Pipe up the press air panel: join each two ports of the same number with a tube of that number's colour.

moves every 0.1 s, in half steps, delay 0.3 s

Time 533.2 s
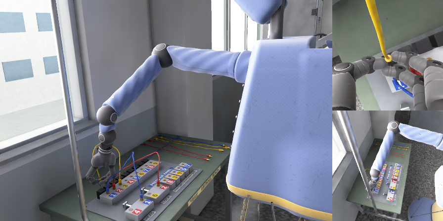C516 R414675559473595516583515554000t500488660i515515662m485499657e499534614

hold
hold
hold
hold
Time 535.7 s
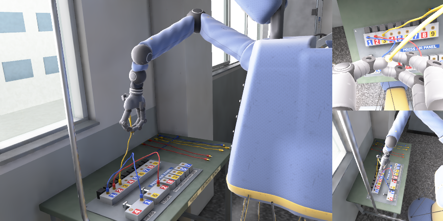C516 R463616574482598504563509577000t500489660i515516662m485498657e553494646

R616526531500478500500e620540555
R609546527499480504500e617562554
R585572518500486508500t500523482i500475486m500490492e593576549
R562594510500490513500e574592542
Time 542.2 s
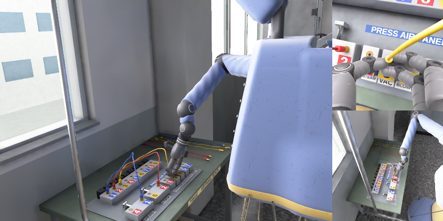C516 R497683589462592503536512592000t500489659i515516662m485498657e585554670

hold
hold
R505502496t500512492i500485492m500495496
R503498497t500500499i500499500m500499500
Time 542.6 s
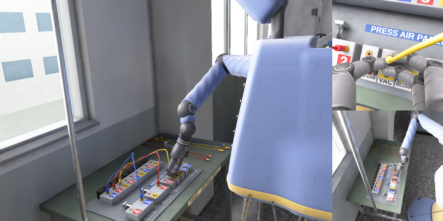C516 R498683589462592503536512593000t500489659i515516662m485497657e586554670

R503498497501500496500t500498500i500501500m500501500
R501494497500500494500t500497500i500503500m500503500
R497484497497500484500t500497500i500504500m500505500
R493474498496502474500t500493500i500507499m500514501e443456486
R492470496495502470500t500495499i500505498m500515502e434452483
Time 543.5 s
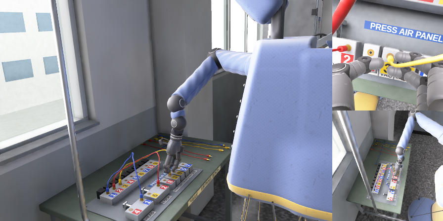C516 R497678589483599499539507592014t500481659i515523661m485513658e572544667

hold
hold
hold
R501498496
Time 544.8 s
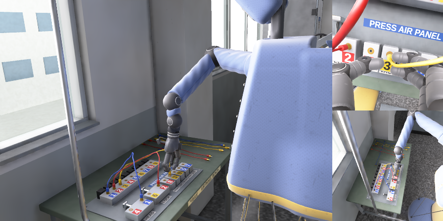C516 R498677590486599499539506592008t500484659i515515660m485515660e571543666

R501500496t500504500i500495500m500495500
R499504496t500504500i500495500m500495500
R498508494t500504500i500495500m500495500
R498512494t500504500i500494500m500495500
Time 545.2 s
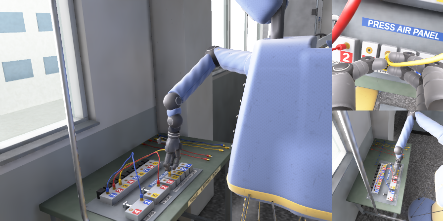C516 R498677590486599499539506592000t500488659i515509660m485509660e571543666

R498518494t500501499i500497498m500498498
R501522496t500504497i500495497m500496497
R501526497t500507496i500492496m500494495
R502526499t500508497
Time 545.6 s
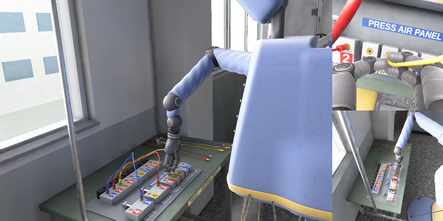C516 R498678589486599499539506592000t500491658i515508660m485504660e569544666

R502520499t500507498
Rt500506499i500494500
hold
hold
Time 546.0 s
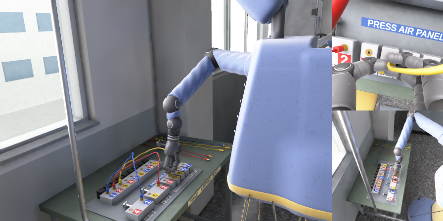C516 R497681589486599500539506592000t500492654i515506656m485503658e569545666

hold
R503504497
R503492497
R501488497
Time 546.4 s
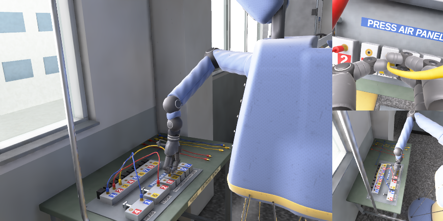C516 R497681589485599500539506592000t500492654i515506656m485503658e569545666

R501486497m500495498
Rt500505498i500495498m500496498
Rt500506497i500494497
Rt500507496i500493496m500494497
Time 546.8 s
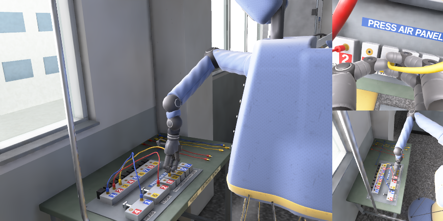C516 R498679589486599499539506592000t500492657i515506659m485503659e570544666

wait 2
Rt500502498i500498498m500500498
Rt500493500i500508499m500510499
Rt500486502i500514500m500517500
Rt500486502i500514500
Rt500491501i500510501
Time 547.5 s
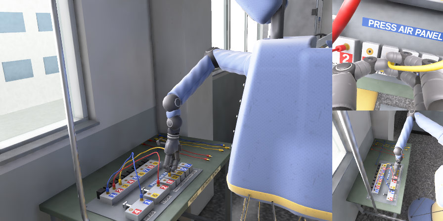C516 R498679589486599499539506592000t500492658i515506660m485504660e570544666

Rt500497500i500504501
Ri500501500
Rm500501500
hold
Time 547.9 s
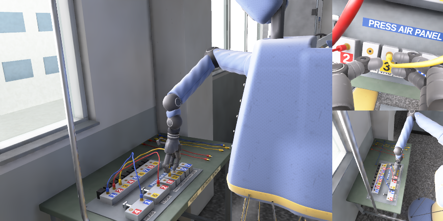C516 R498678589486599499539506592020t500478659i515521660m485519660e570544666

R503494497
R514482498
R527468498e532480509
R546446498e552466513
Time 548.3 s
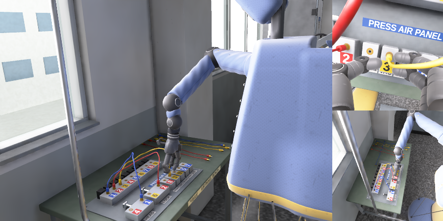C516 R498678589486599499539506592020t500478659i515521660m485520660e570544666

R559426501499500498500e569460514
R564414503500502494500e569454512
R567408506500506487500e558446505
R569412520501514475500e541440498
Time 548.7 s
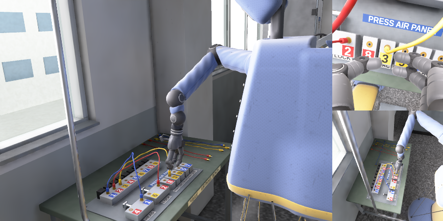C516 R505669590486599499539506592020t500478659i515521660m485521660e580537668

R573428538499522465500e542450500
R568458565498534467500e562476504
R561490590498542473500e583506510
R559512603497544478500e594528513
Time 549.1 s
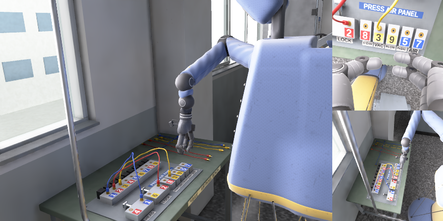C516 R521650594498600500547501589020t500478659i515521660m485521660e591525669

R553524603497542482500e586534509
R550538602497538484500e580538507
R546546595498532486500e566538505
R545556591496528487500e549538502
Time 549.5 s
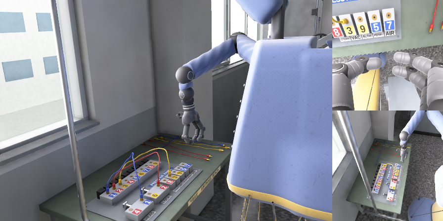C516 R535649614515599494571493570020t500478659i515521660m485521660e612529671

R541562586496524489500e536536501
R542570581494522487500e520532502
R537572572491518486500e495528504
R527576552486510481500e449526505
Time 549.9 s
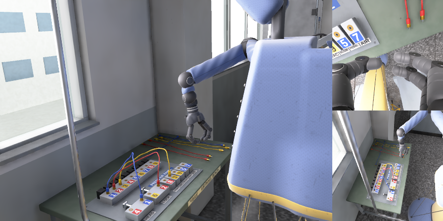C516 R545661635523596485585488552020t500478659i515521660m485521660e624537671

R516576531480504477500
R507564515483502478500
R502542506487500485500
R504518501
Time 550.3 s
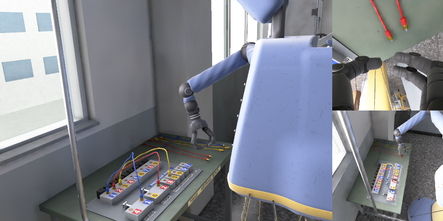C516 R552678649533590472588482544020t500478659i515521660m485521660e613543672

hold
R503496497502500499500
hold
R497498497500500500500
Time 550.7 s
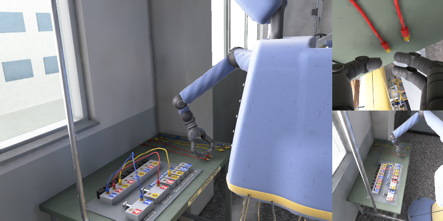C516 R553686651541584464586477545020t500478659i515521660m485521660e605546672

R499500496
R499514498502496499500
R500526500503492497500
R499530498503494497500
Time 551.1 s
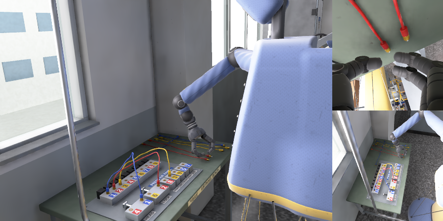C516 R553686651541584464586477545020t500478659i515521660m485521660e604546672

R499528498504496499500
R502522499
R501514497
R504510499502500499500
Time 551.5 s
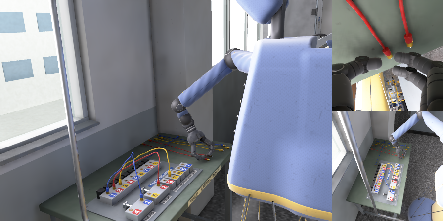C516 R553692651544583467584474548020t500478659i515521660m485521660e598549672

hold
hold
Rt500504501i500495500m500495500
hold
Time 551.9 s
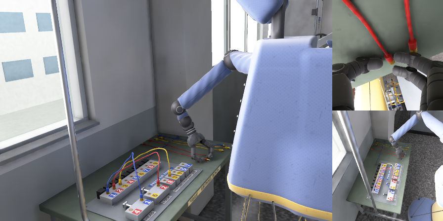C516 R552694651543584468584475549019t500479658i515521660m485521660e598550672

Rt500504501i500495500m500495500
Rt500504501i500495500m500495500
Ri500495500m500495500
Rt500503500m500495500
